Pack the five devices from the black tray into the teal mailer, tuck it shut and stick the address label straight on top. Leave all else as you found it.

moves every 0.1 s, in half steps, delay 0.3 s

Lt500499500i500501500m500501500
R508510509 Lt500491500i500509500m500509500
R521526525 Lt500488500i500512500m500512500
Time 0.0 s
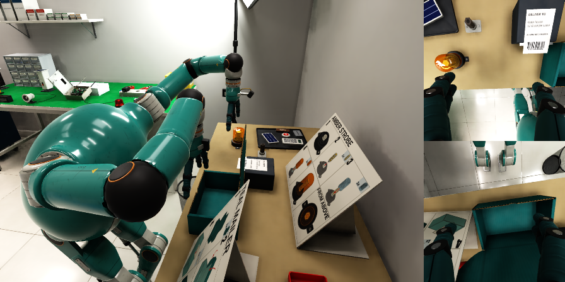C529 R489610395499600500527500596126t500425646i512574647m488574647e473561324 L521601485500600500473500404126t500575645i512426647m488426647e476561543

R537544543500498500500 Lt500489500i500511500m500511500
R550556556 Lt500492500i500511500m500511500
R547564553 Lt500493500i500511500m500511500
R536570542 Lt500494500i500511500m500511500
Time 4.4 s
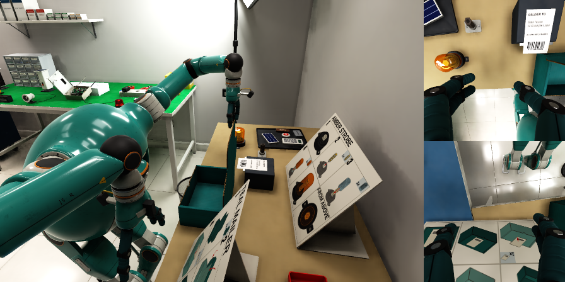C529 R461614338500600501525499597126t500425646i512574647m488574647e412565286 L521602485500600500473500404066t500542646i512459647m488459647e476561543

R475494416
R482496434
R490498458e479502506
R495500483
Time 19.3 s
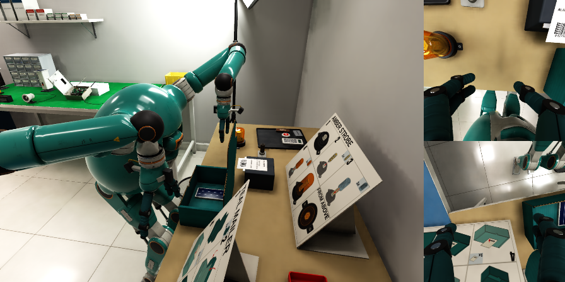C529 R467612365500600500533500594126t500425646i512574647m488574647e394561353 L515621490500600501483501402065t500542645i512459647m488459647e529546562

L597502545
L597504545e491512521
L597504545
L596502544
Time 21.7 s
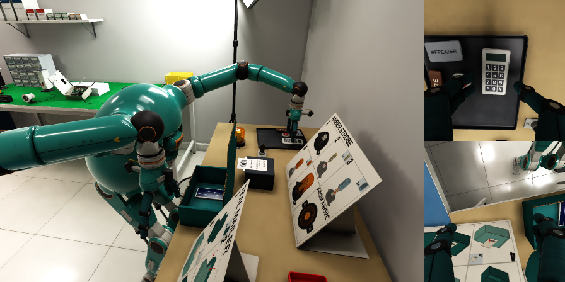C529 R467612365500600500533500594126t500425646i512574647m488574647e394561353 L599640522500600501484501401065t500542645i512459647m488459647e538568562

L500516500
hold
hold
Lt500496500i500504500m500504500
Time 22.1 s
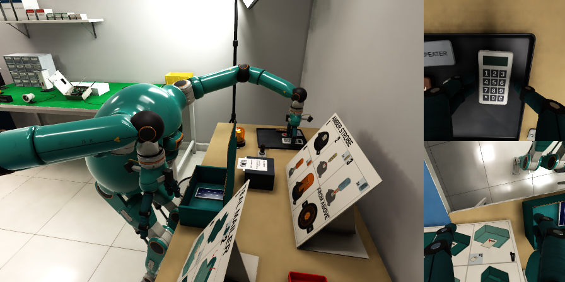C529 R467612365500600500533500594126t500425646i512574647m488574647e394561353 L600647521500600501484501401065t500542645i512459647m488459647e539571562

Lt500493500i500506500m500506500
Lt500496500i500503500m500503500
Lt500492499i500506499m500506499
Lt500488498i500509499m500509499
Lt500488498i500509499m500509499
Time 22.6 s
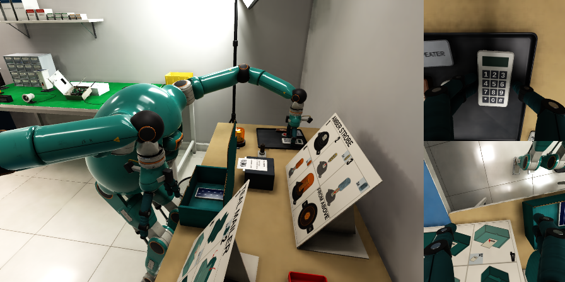C529 R467612365500600500533500594126t500425646i512574647m488574647e394561353 L600647521500600501484501401058t500538645i512463647m488463647e539571562

Lt500489499i500509499m500509499
Li500509499m500509499
Lt500489498
hold
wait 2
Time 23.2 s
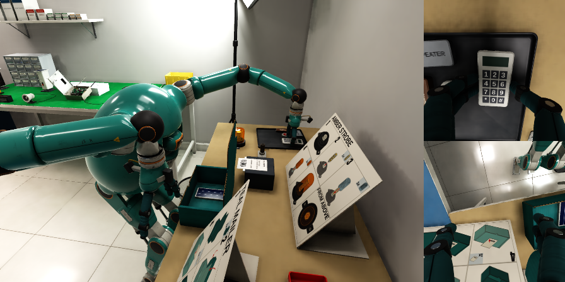C529 R467612365500600500533500594126t500425646i512574647m488574647e394561353 L600647521500600501484501401049t500533645i512467647m488467646e539571562

L497486500
L490468502
L468450505
L444438509
L432432512e459458554
L424430511e457464553
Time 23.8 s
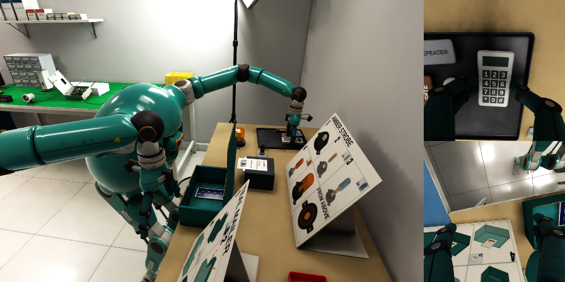C529 R467612365500600500533500594126t500425646i512574647m488574647e394561353 L599644522500600501484501401049t500533645i512467647m488467646e538570563

L418434503e457472550
L413442494e460478543
L408460477e470484530
L405476462e481488518
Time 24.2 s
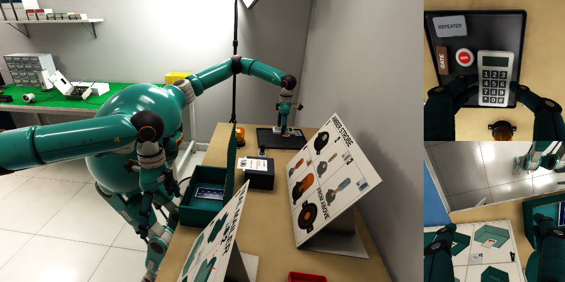C529 R467612365500600500533500594126t500425646i512574647m488574647e394561353 L585630524501600501484501401049t500533645i512467647m488467646e530562575

L407488450e491490505
L408496446499502502500e498490496
L408498446e503486487
L408498446
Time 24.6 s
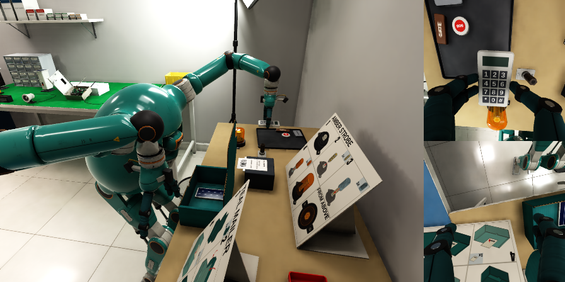C529 R467612365500600500533500594126t500425646i512574647m488574647e394560353 L565620520501600502484502401049t500533645i512467647m488467646e523558582

L408498446
L409498447
L409498447
L408498446e518468445
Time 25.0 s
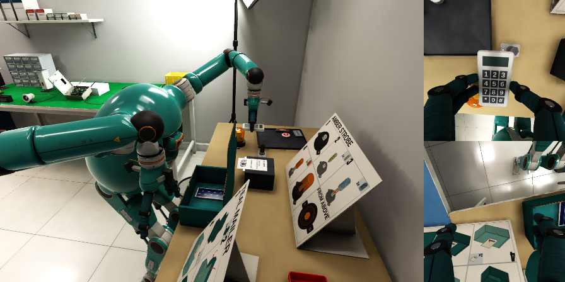C529 R467612365500600500533500594126t500425646i512574647m488574647e394561353 L541620507501600502483502401049t500533645i512467647m488467646e524554578

L408498446e517462434
L410496443e518462424
L418498436e517466409
L424500428e513466395
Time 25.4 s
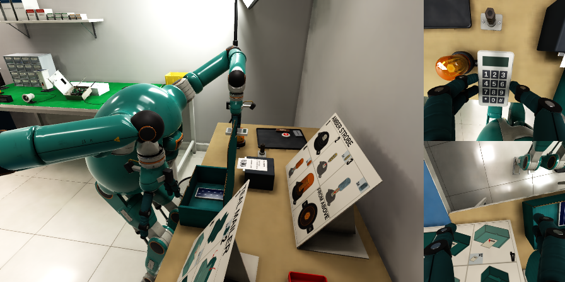C529 R467612365500600500533500594126t500425646i512574647m488574647e394561353 L524620497501600502483502401049t500533645i512467647m488467646e527550570

L436502417499502502500e507470383
L449502407e502478380
L465502400e496488384
L479504398e493498391
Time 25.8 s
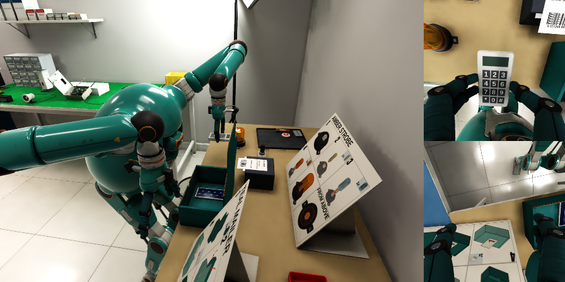C529 R467612365500600500533500594126t500425646i512574647m488574647e394561353 L505619483501600502483502401049t500533645i512467647m488467646e531541549

L486506396e489506399
L490508394e485514401
L493506394e480516407
L493504394e475518410
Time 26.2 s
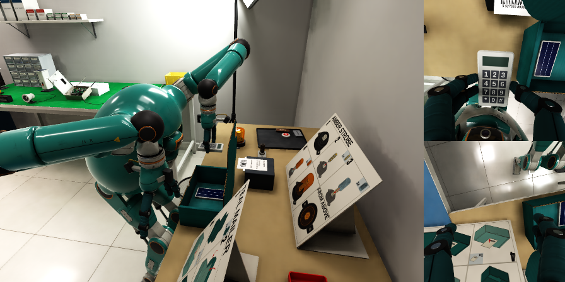C529 R467612365500600500533500594126t500425646i512574647m488574647e394561353 L496620458500600502483502402049t500533645i512467647m488467646e529539517

L492506396e469522411
L492506396
L493504394
L495504398498502499500
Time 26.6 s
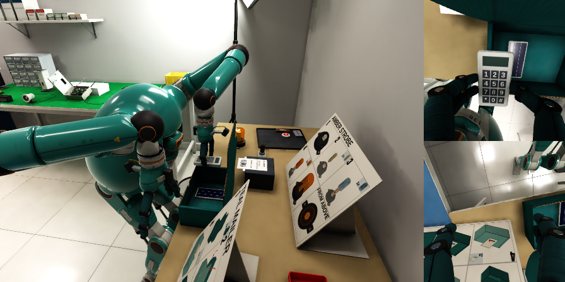C529 R467612365500600500533500594126t500425646i512574647m488574647e394561353 L493622438500600502483502402049t500533645i512467647m488467646e525542501

L495504414
L495504437
L499502466
hold
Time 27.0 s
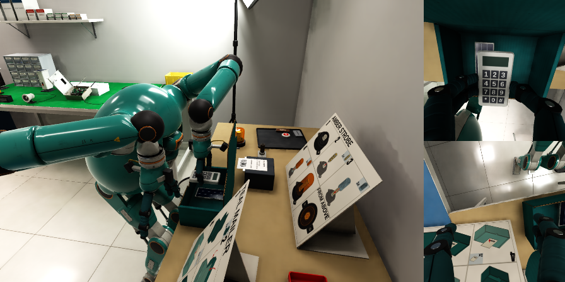C529 R467612365500600500533500594126t500425646i512574647m488574647e394561353 L491623415500600502482502402049t500533645i512467647m488467646e517549483

hold
hold
L503520503
L505544504
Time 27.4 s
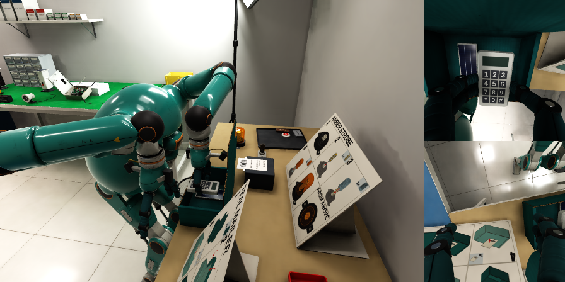C529 R467612365500600500533500594126t500425646i512574647m488574647e394561353 L491624406500600502482502402049t500533645i512467647m488467646e512553476

L506570505
L507580503
L505572504
L502554501e502524491
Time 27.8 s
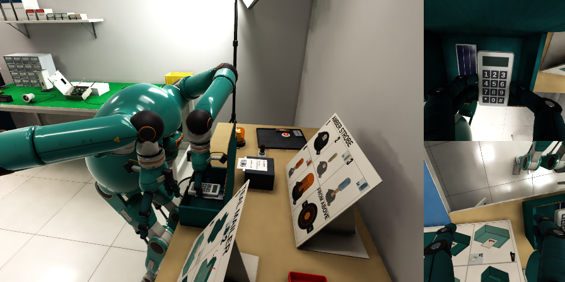C529 R467612365500600500533500594126t500425646i512574647m488574647e394561353 L491630407500600501482501402049t500533645i512467647m488467646e514557475

L502540501e499514494
L500526500t500492499i500507499m500507499
L500514500t500497500i500502500m500502500
Lt500501500i500499500m500499500
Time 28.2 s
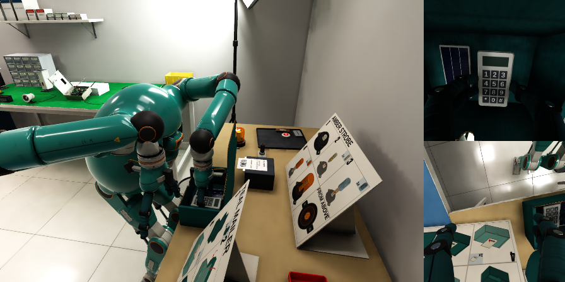C529 R467612365500600500533500594126t500425646i512574647m488574647e394561353 L492644407500600502482502402049t500533645i512467647m488467646e515562474

L500500500t500502500i500498500m500498500
Lt500503500i500497500m500497500
Lt500503500i500496500m500496500
Lt500503500i500497500m500497500
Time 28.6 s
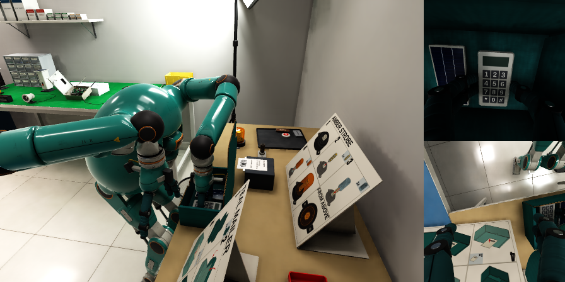C529 R467612365500600500533500594126t500425646i512574647m488574647e394561353 L492648407500600501482501402053t500535646i512465647m488465647e515564473

hold
hold
Lt500501500
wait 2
L500474500
L499444502
L496416505
L494404511500502500500t500496500i500504500m500504500
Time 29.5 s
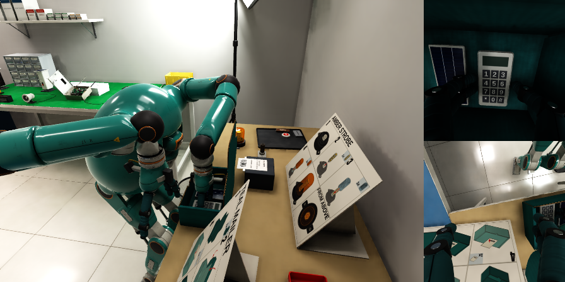C529 R467612365500600500533500594126t500425646i512574647m488574647e394561353 L492648407500600501482501402059t500539646i512462647m488462647e515564473

L495414537500508500500t500497500i500503500m500502500
L502434568502512501500t500497500i500503500m500503500
L507464590502516501500t500496500i500503500m500503500
L509488603500520500500t500492499i500506499m500506499e541466582
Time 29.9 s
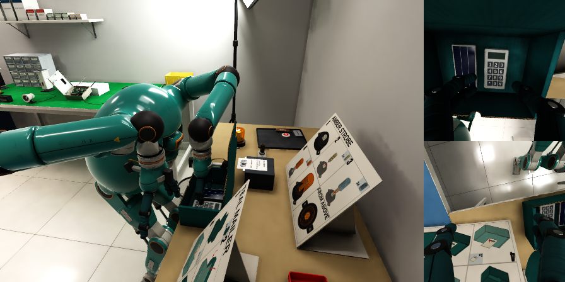C529 R467612365500600500533500594126t500425646i512574647m488574647e394561353 L492631408500600501481501402059t500538646i512462647m488462647e515555477

L510496608500520500500t500499500i500501500m500501500e540474587
L509498610502520501500t500502500e536482589
L509500610502522501500e534488592
L510498608503522500500e528490592
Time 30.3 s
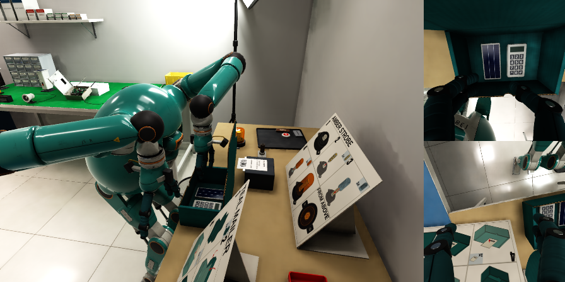C529 R467612365500600500533500594126t500425646i512574647m488574647e394561353 L493622427501600501470501405049t500533645i512467647m488466646e523545493

L510498608502520501500e523496596
L511498607502520501500
L518498605502522501500
L527500604503522500500
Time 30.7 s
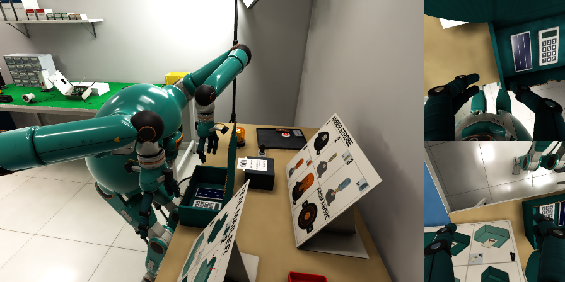C529 R467612365500600500533500594126t500425646i512574647m488574647e394561353 L496621454501600500453501412051t500535645i512467647m488466647e532541519

L542500598503522500500e501520619
L556500589502522501500e490526623
L572502579502522501500e484534618
L583502569503522500500
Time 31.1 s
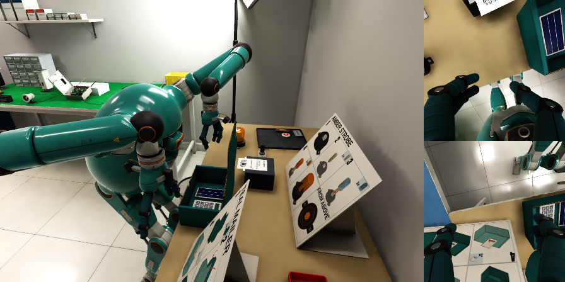C529 R467612365500600500533500594126t500425646i512574647m488574647e394561353 L500621474501600500441501419051t500535645i512466647m488466647e534544538

L590502560501522498500
L593502557501522498500
L594502555501520498500
L594502553501520498500
